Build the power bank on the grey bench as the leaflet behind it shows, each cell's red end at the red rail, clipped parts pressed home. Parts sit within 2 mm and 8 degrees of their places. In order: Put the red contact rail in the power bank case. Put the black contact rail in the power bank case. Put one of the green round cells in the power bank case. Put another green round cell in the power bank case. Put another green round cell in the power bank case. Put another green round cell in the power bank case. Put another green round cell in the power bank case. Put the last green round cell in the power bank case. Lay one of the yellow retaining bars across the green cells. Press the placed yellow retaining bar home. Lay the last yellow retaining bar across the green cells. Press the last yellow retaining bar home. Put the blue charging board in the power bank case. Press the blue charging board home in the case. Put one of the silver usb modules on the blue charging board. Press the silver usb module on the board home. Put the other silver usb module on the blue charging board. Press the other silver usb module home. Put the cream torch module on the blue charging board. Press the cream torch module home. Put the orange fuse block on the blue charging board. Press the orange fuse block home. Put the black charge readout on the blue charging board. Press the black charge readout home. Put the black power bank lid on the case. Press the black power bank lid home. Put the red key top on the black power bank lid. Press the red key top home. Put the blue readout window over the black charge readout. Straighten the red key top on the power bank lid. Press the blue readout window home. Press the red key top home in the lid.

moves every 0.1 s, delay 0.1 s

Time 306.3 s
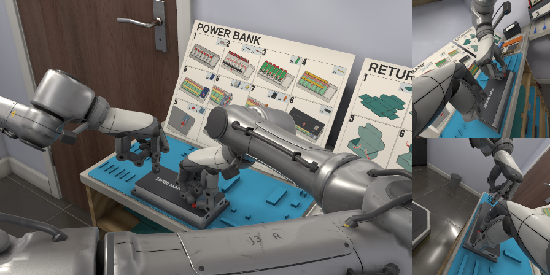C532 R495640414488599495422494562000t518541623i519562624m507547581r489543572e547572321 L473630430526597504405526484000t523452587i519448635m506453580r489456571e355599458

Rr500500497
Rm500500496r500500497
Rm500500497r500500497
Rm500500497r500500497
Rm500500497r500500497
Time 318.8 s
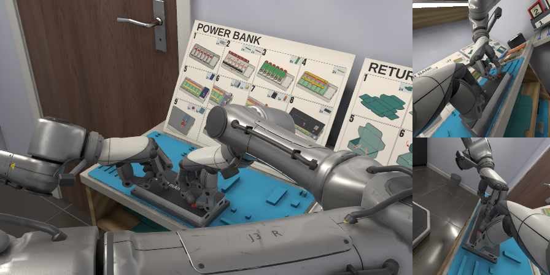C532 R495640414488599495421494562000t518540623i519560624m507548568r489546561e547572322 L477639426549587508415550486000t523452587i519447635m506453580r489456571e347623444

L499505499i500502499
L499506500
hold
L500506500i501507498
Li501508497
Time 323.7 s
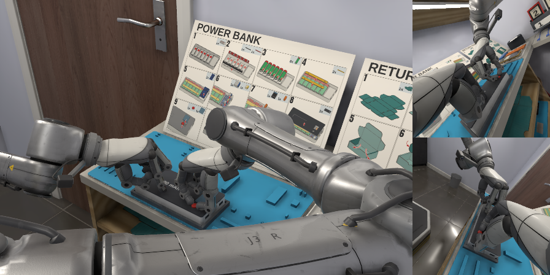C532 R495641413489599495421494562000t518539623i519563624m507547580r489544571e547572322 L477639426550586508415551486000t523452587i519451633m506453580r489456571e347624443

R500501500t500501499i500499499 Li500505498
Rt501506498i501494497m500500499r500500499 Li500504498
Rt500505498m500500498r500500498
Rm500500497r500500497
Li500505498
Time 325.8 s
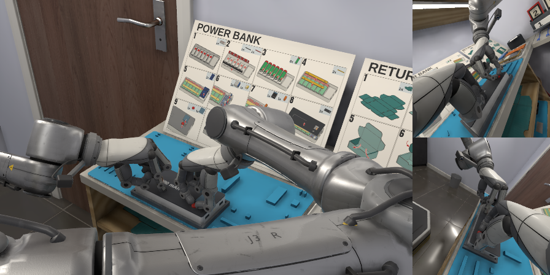C532 R495640414488599495421494562000t518541623i519561624m507547576r489544568e547572322 L477639426550586508415551486000t523452587i519450634m506453580r489456571e347623443

Li497498500
Rt501509496i501491496m500500498r500501498
Rt501511495i501490495 Li497497501
hold
Rt502512494i502488494m500500498r500500499
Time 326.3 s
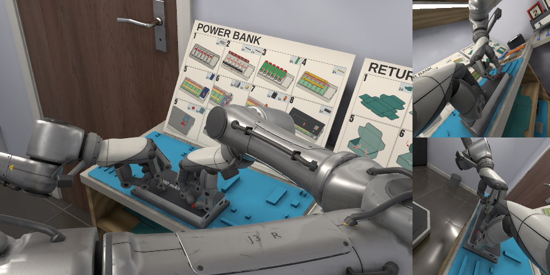C532 R495640414488599495421494562000t518541623i519561624m507547574r489545566e547572321 L477639426550586508415551486000t522452587i519450634m506453580r489456571e347623443

R500497500t502513494r500500498 Li497497501
R500496500t502514494i503487494
Rt502513494m500501498r500501498
R500499500t501508497i502489495m500501497r500501498
Rt501506498i501488493r500501498
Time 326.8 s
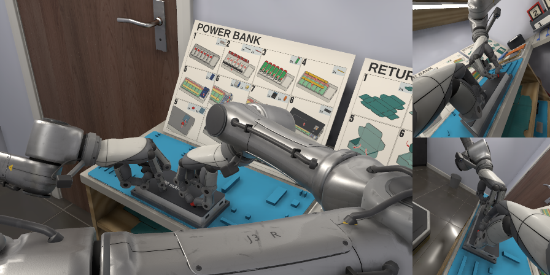C532 R495639414488599495422494562000t519545621i521562626m507548571r489545563e547571321 L476639426550586508415551486000t523452587i519448634m506453580r489456571e347623443

Rm500501497r500501498 Li498499500
Rt500505499
Li497498500
Li497497501
hold
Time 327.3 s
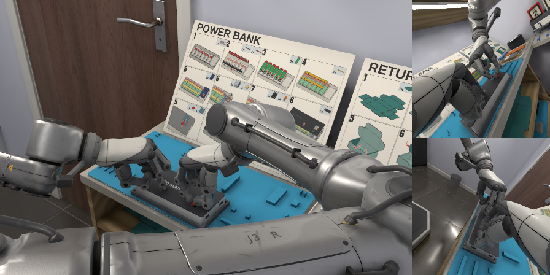C532 R495639414488599495422494562000t519545621i520562626m507549568r489547561e547571321 L477639426550586508415551486000t523452587i519448634m506453580r489456571e347623443

Li497496501
Rt500504499i501487492r500500499 Li498499500
hold
Li497497501
hold
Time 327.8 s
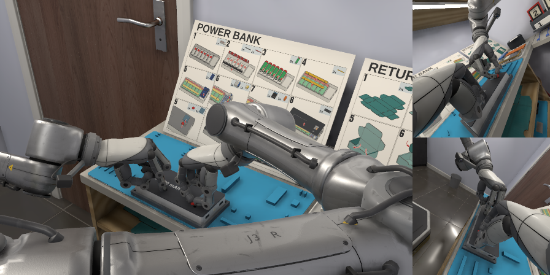C532 R495639414488599495422494562000t519545621i518562626m507549568r489547560e547571321 L477639426550586508415551486000t523452587i518448634m506453580r489456571e347623443

Li497498500
R500500500 Li498499500
R500500500501500501500 L501506501i498500500
R501500499504500503500t500504500i503487492 L502504501i497496501
R501501498506500505500 L502501501i498498500
R501502497507500506500 L502499501501500501500i498499500
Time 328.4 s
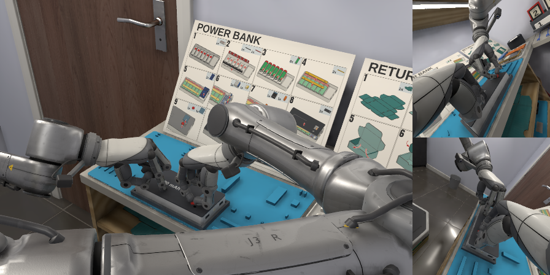C532 R495639414487599498422491561000t519544621i519562626m507549568r489547560e547572320 L477639426550586508415551486000t523452587i519449634m506453580r489456571e347623443

R502501498507501505500 L501496500i498498500
R501501498506500504500 L500494500
R499501499504500503500 L500492499
L499492499i499498501
Rt501509496i501493496 L499493499i500498501
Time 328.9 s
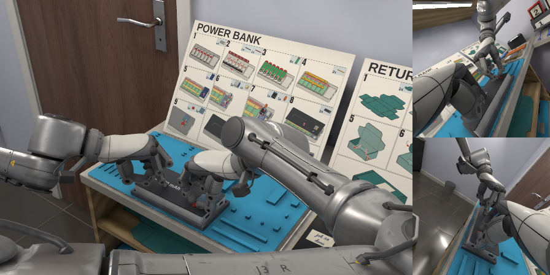C532 R495640414478597509423477560000t519544622i520557623m507549568r489547560e548578314 L477637426549587508414550486000t522452587i519450634m506453580r489456571e348622445

R499500499t501510496i501493497 L499495500
Rt501512495i501491496
Rt501513495i501490495
Rt501514494i502488493
Rt502516493i503487492
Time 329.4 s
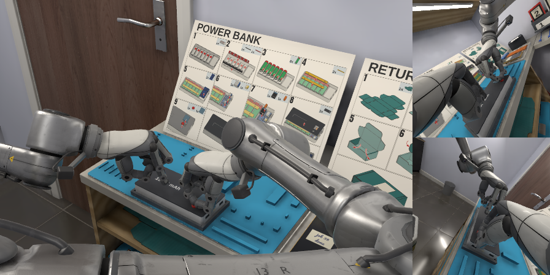C532 R495640414478597509423477560000t519545622i520556622m507549568r489547560e548578314 L477635427549587508414550486000t523452587i519448635m506453580r489456571e348621446

Rt502516493i503486492 L500499499
Rt502516493
Rt502516493
Rt502516493
R499499499t502516493
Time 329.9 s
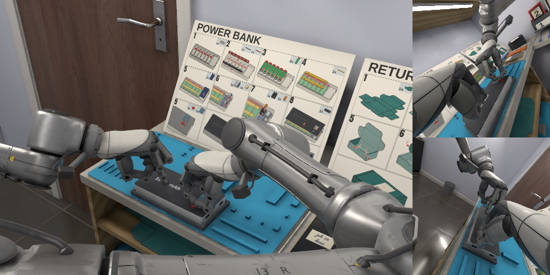C532 R495640414478597509423477560000t519546622i520556622m507549568r489547560e548578314 L478635426549587508414550486000t523452587i519448635m506453580r489456571e349621446

Rt503515493i503487492 L499497499
Rt502509496i502492496m500501497r499501498 L499495499
Rt501502498i501498499 L499493500
Rt500499499i500501500m500500499r499500500 L500491500
Rm500498504r500499503 L500492499
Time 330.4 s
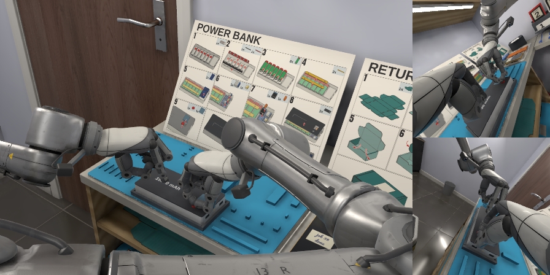C532 R495640413478597509423477560000t519545622i521557623m507550565r489547558e548578314 L477633427549587508414550486000t523452587i519448635m506453580r489456571e349620446

Rt501505498i500496498m499498506r501498505
Rt502512495i502489494
Rt503516493i503485491m500500501r500500501
Rm500501499r500501499
Rt502511495i501489493m501500500r500500499
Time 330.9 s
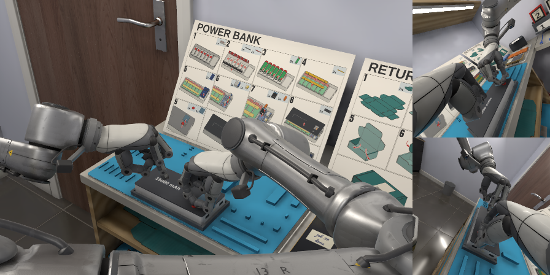C532 R495640413478597509423477560000t519546621i520556622m507548570r489546563e548578314 L478632426549587508414550486000t523452587i519448635m506453580r489456571e349619447

R499497500t500501499i500499498m500500502r500498504
R499495500t499491501i498507501m500498508r500499506
R500493499t498489502i493511502m499498509r500499506
R501489499m500500507r500499506
R502482499500502499500t499496501i498504501
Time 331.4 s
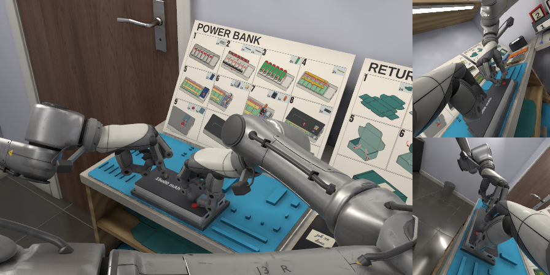C532 R495638414478597509423477560000t518540621i520562623m507546577r489545568e548577313 L478632426549587508414550486000t523452587i519448635m506453580r489456571e349619447

R510479499499508498500m500501501 L505497497
R522479500498515496500 L513495494
R534484501496521494500 L523494490
R542490502495526493500 L532493486
R544496502495528493500 L535497485
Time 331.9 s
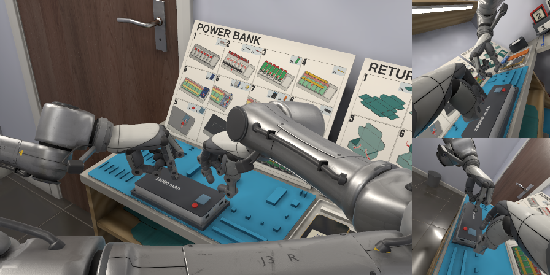C532 R507629414487599508440485578004t517536622i518566624m507547580r489543572e550567308 L485630423549587508414550486000t523452587i519448635m506453580r489456571e356620447

R541500502495527494500e501489494 L532503486e536507493
R534502502495523495500 L521508490e522507493
R528502501495519495500 L509511495e508508493
R521502501496514496500 L501509499e500507495
R514501501498509497500 Le499503498
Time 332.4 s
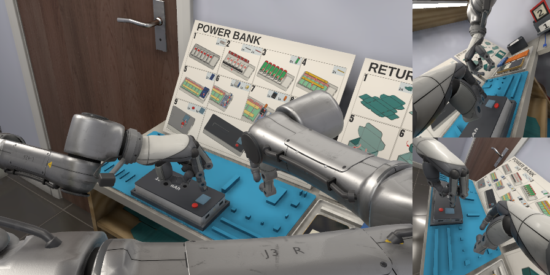C532 R527629415498600502477498597004t517536622i518566624m507547580r489543572e551562305 L497633419549587508414550486000t523452587i519448635m506453580r489456571e372623444

R507501500499505499500
R502500500
hold
R499499500500500499500
hold
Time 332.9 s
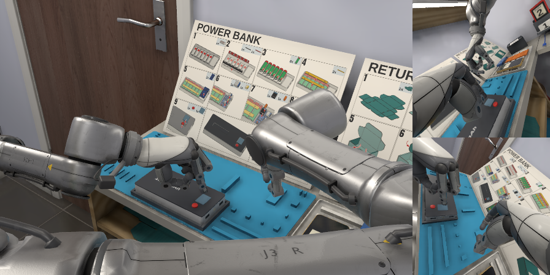C532 R530630415499600500484500599004t517536622i518566624m507547580r489543572e551562305 L497634419549587508414550486000t523452587i519448635m506453580r489456571e371624443

hold
L499502499
L499505499
L499507500
L499506500
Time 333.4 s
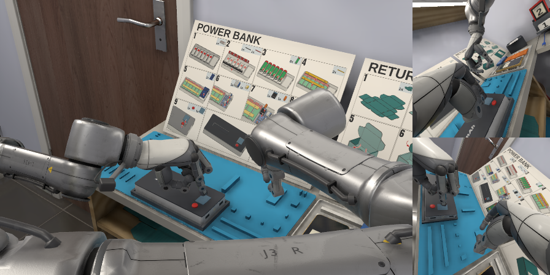C532 R531630415500600500484500599004t517536622i518566624m507547580r489543572e551562305 L497635418549587508414550486000t523452587i519448635m506453580r489456571e371625443

L499504500
L499503500
L498503499
L498503499
L498503499
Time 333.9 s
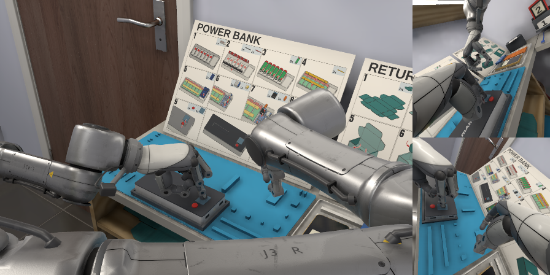C532 R531630415500600500484500599004t517536622i518566624m507547580r489543572e551562305 L497638419549587508414550486000t523452587i519448635m506453580r489456571e370627442

L498505500
L498506500i500501500
L498507500
L499508500i500503499
L500508500
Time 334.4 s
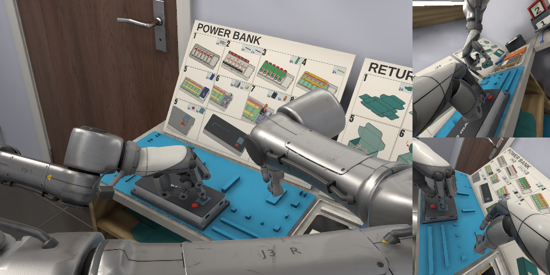C532 R530630415500600500483500599004t517536622i518566624m507547580r489543572e551562305 L496639418550586508415551486000t523452587i518445636m506453580r489456571e369628441

L500506501
L501502501i501506498
L502498501
L501495501i501507498
L500491500i501506498
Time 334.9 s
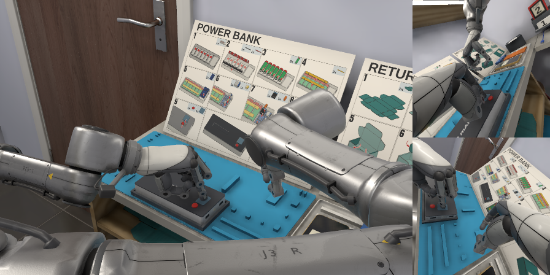C532 R531630416500600500484500599004t517536622i518566624m507547580r489543572e551562305 L497639419549587508415550486000t523452587i518448635m506453580r489456571e370627441

R498498499 L499487499
L499490499i500499500
L499495500i500498501
hold
hold
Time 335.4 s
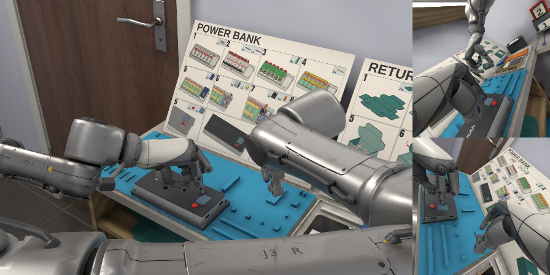C532 R530630415500600500484500599004t517536622i518566624m507547580r489543572e551562305 L497635418549587508414550486000t522453587i519451634m506453580r489456571e371625442

L497495497i499498501
L495492495e501496503
L493494491e499499501
L491500488e498504497
L493504490e497506496
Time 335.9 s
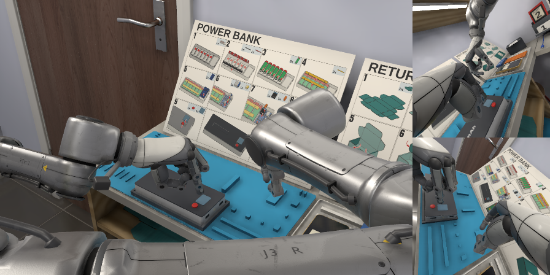C532 R530630415500600500484500599004t517536622i518566624m507547580r489543572e551562305 L495633416549587508415550486000t523452587i519449634m506453580r489456571e371625443

L496506495e498505496
L498507499e498504497
L499506500e498503498
L499504500e499502498
L499503499e499502498
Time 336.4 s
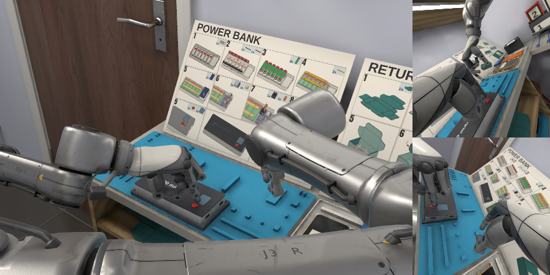C532 R530630415500600500484500599004t517536622i518566624m507547580r489543572e551562305 L494636414549587508414550486000t523452587i519448634m506453580r489456571e369628441

L499503499e499502499
L498504499e498502499
L497504500e497502498
L497505500i500501500e497503498
L497507500e497503497
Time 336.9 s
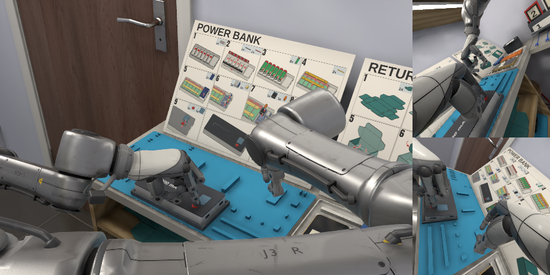C532 R530630415500600500484500599004t517536622i518566624m507547580r489543572e551562305 L493638414549586508415550486000t523452587i518447635m506453580r489456571e368629440

L497508500e497503497
L498509500e498503498
Li501504499e499503498
L500504501i501506498
L501501501i501507498
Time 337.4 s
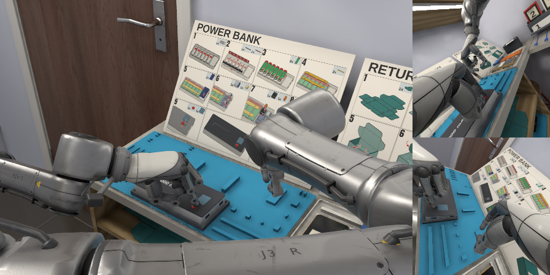C532 R530630415500600500484500599004t517536622i518566624m507547580r489543572e551562305 L493639414550586508415551486000t523452587i518444636m506453580r489456571e367630439

L502496501i501507498
L502492501i501507498
L501489500
L499488499i500499500
L499491499i499497501
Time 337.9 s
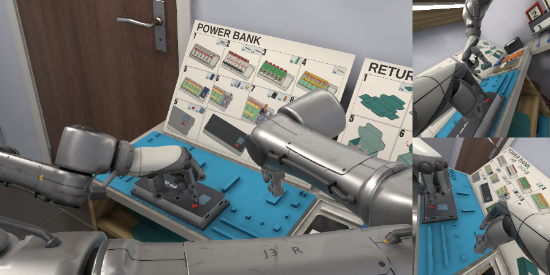C532 R530630415500600500484500599004t517536622i518566624m507547580r489543572e551562305 L494636414549587508414550486000t523452587i519452633m506453580r489456571e369628441

hold
hold
Li500499500
R498498498 L498499500
R496494493500501500500 L492496504499499501500
R493489487 L485493508499499504500i500501500e492485513
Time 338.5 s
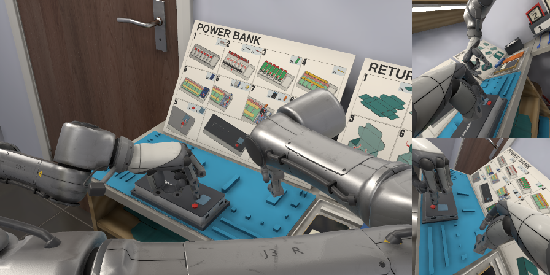C532 R530629415500600500484500599004t517536622i518566624m507547580r489543572e551562305 L494634414549587508414550486000t523452587i519448634m506453580r489456571e370627441

R489482479500502500500 L478488513499499506500i500502499e487474521
R485477473500503500500 L471485518499499508500i500501500
R483473469500503500500 L465482521498498510500i500499500
R482472467500503500500 L462480524498498512500i500499500
R484475470499503500500 L461479525498498512500i500499500
